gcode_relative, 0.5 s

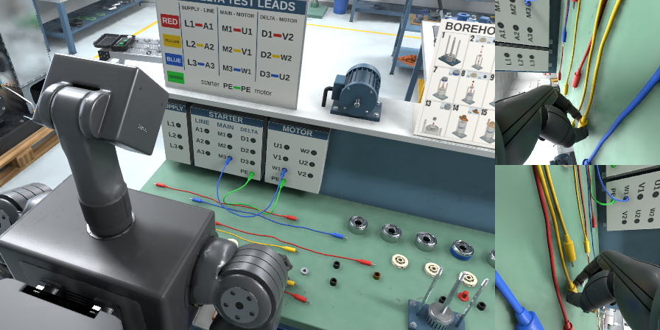R 377 -214 12, 6 -64 -76, 100 6 4, 1, tips 12 29 105, 13 49 106, 6 37 55, -8 34 50, -18 34 45. L 353 237 12, 1 64 -76, -100 -4 -4, 1, tips 12 -30 104, 14 -50 106, 5 -37 55, -8 -34 50, -18 -33 45. Base. Camera -260 -311 889, 75 25 -61, 33 -94 2

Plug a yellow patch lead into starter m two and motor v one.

T1 G91 G1 X33.7 Y6.1 Z58.9 A-2.6 B-7.2 C12.0 S0.3
T1 M100 (thumb) -0.5 -5.0 1.7
T1 M100 (index) -0.8 5.5 2.5
T1 M100 (middle) 0.1 0.4 0.2
T1 M100 (ring) -0.9 1.7 -1.2
T1 M100 (little) -0.3 0.6 0.0
T2 G91 G1 X39.6 Y-8.2 Z59.7 A2.6 B-6.6 C-12.4 S0.0
T2 M100 (thumb) -0.6 6.3 2.3
T2 M100 (index) -2.1 -6.1 2.8
T2 M100 (middle) 0.1 -0.3 0.6
T2 M100 (ring) -0.9 -1.6 -1.2
T2 M100 (little) -0.6 -0.8 -0.3
